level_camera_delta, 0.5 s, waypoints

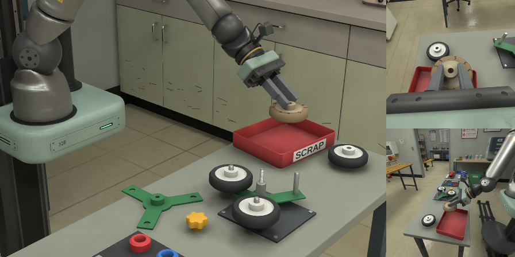R 219 524 1309, 61 60 -52, -65 0 -76, 26. Camera 662, 0 42 91, 100 0 0

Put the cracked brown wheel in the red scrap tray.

R503536546500489500474
